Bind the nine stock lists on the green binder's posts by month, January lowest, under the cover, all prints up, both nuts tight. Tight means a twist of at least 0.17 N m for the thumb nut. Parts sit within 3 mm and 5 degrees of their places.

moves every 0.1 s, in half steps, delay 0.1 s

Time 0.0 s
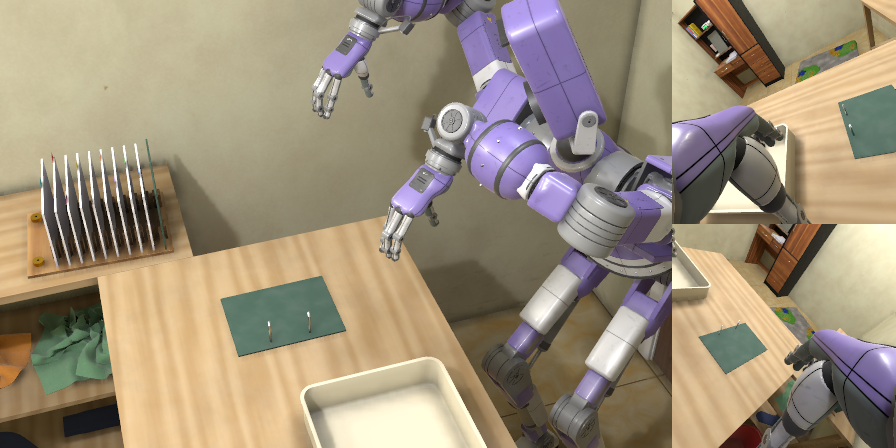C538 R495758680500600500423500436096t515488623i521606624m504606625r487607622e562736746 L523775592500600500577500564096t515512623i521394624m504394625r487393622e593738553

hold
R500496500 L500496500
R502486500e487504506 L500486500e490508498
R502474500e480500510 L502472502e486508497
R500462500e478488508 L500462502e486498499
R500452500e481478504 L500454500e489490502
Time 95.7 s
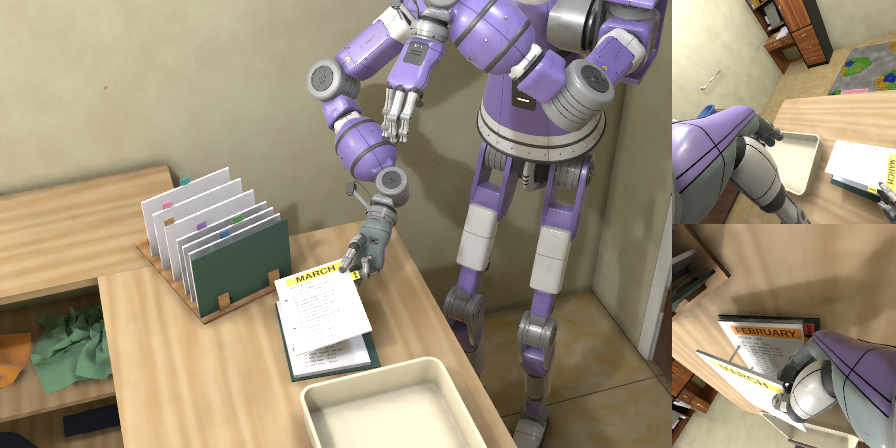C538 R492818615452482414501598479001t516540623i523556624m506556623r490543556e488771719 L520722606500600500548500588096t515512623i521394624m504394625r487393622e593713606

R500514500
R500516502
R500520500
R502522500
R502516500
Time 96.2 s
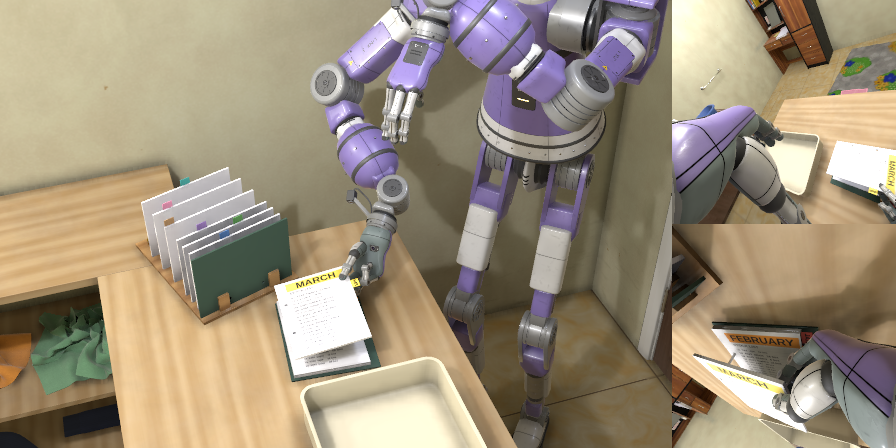C538 R492822615452482414501598479000t516541623i523556624m506556623r490543556e490773719 L520722606500600500548500588096t515512623i521394624m504394625r487393622e593713606

hold
hold
hold
R498486500500502500500
R498472500502504500500
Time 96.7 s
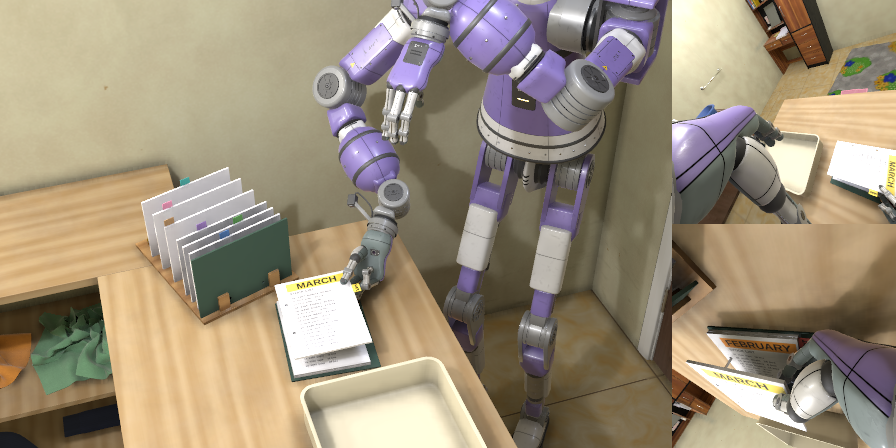C538 R492823615451482414501598479000t516541623i523556624m506556623r490543556e490773719 L520722606500600500548500588096t515512623i521394624m504394625r487393622e593713606

R500464500502506498500
R500466502502508498500t502518492m500494498
R500480500500506500500
hold
hold
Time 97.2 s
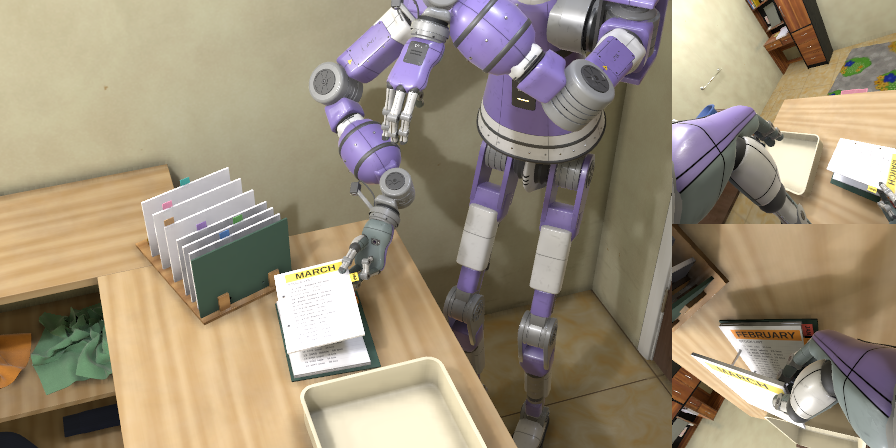C538 R491817615447484416501598481001t516540623i523556624m506556624r490543556e489772718 L520722606500600500548500588096t515512623i521394624m504394625r487393622e593713606

hold
R502498500495498495500
R502498500490494490500
hold
hold
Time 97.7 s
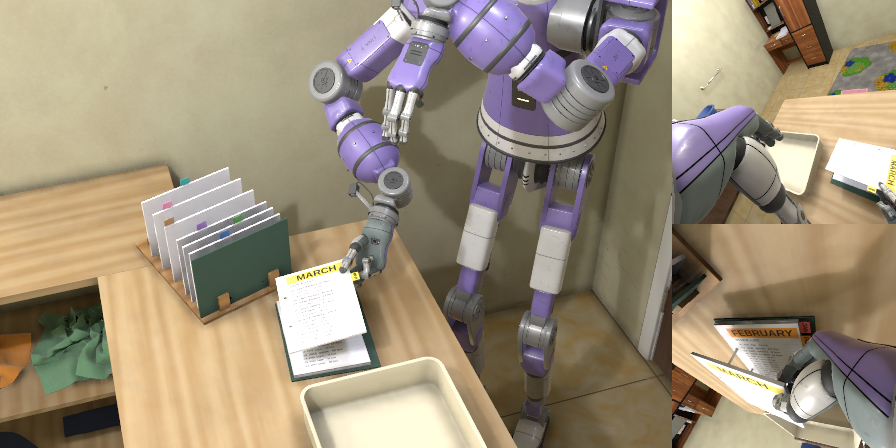C538 R492817615449483416506597477001t516540623i523556624m506556624r490543556e488771720 L520722606500600500548500588096t515512623i521394624m504394625r487393622e593713606

R500498500
hold
R500500500
R500508500500498500500
R500516500500498498500
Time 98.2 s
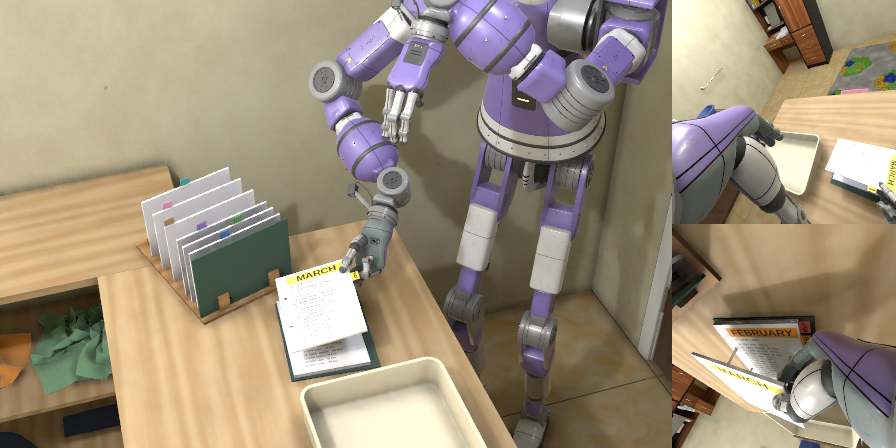C538 R492817615449483416506597477001t516540623i523556624m506556624r490543556e488771720 L520722606500600500548500588096t515512623i521394624m504394625r487393622e593713606

R500520502
R500518500
R500522500
R500526500
R500520500
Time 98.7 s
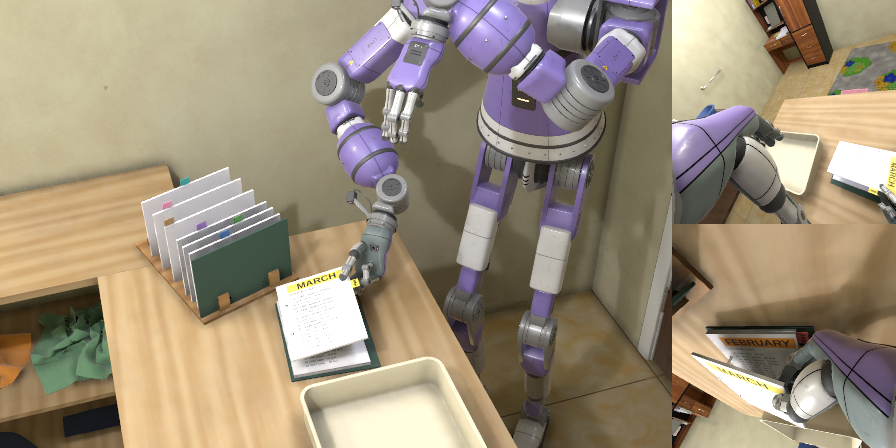C538 R492823615449483415507597477001t516540623i523556624m506556624r490543556e490774720 L520722606500600500548500588096t515512623i521394624m504394625r487393622e593713606

hold
hold
hold
R500500500501500492500
R500504500503500482500
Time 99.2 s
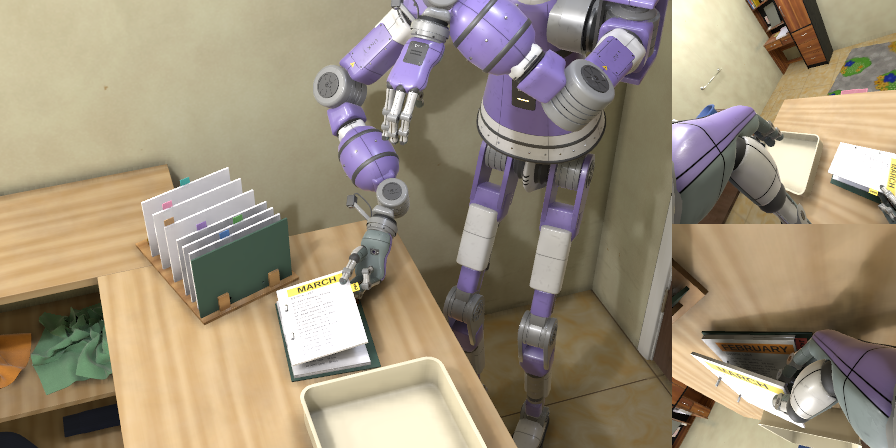C538 R492824615449485415509597478001t516540623i523556624m506556624r490543556e490774720 L520722606500600500548500588096t515512623i521394624m504394625r487393622e593713606

R500506500503500474500e484480499
R500506500503498472500
R500506498505498472500
R500508500505500472500
R500506498505500472500
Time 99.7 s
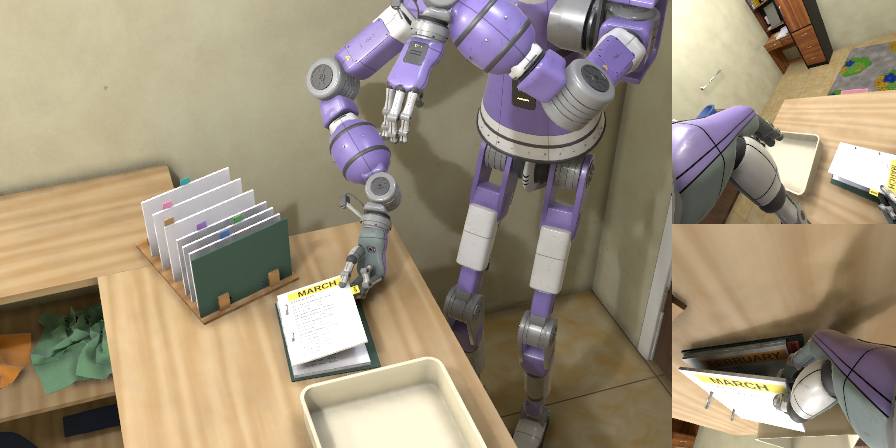C538 R492827615448501415532593482000t515541622i523555624m506558624r490543556e486769720 L520722606500600500548500588096t515512623i521394624m504394625r487393622e593713606

R498506500505500472500
R498506500505500474500
R498506500504500478500t503513495i499496499m500493497
R498502498502500488500t501504499i500499500m500497499
Rt501499500i500501500m500499500
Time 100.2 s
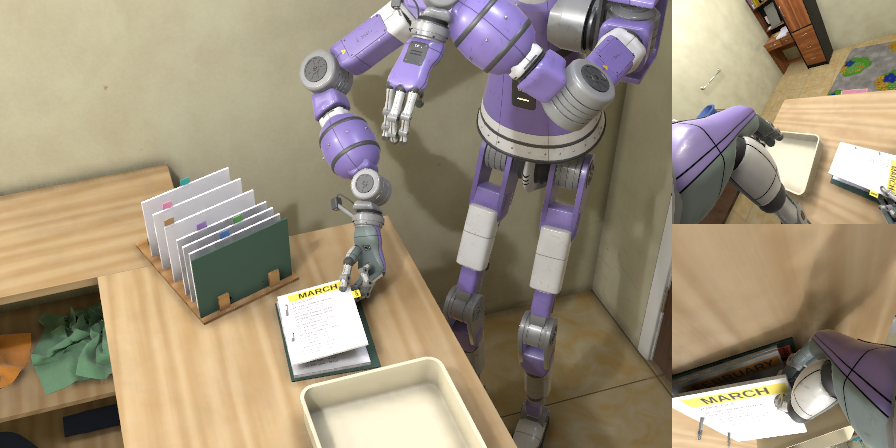C538 R492828615449515415550586485001t514541622i523555625m507560625r490543556e483765719 L520722606500600500548500588096t515512623i521394624m504394625r487393622e593713606

R498500498500500498500t501498500i500502500m499500500
hold
Rm500500499
R502500500502500500500
R502498500513496505500
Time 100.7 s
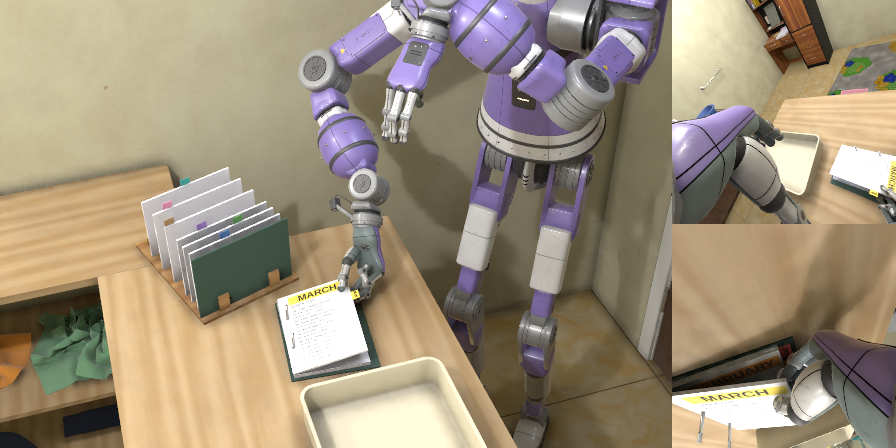C538 R491829615449516415550585486005t514539622i523557625m507561625r490543556e483764719 L520722606500600500548500588096t515512623i521394624m504394625r487393622e593713606

R500498502525492509500
R498496502539488511500
R500496502546486513500
R502496500550484514500m499499499
R502498502550484514500m500499500
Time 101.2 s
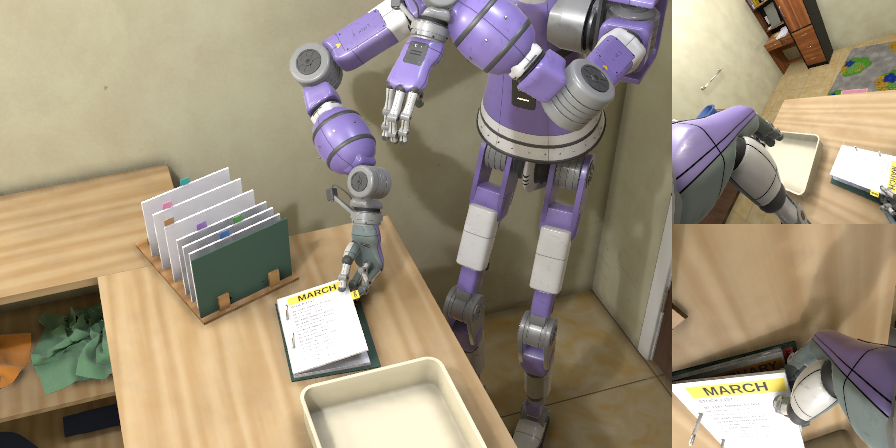C538 R492829616456539419540589521005t515539622i523557625m506560624r490543556e478754706 L520722606500600500548500588096t515512623i521394624m504394625r487393622e593713606

R502496500546486513500i500499499m500499500
R504496503541488512500
R511496516527494507500i500498499
R518498532513498505500
R525500541504500501500
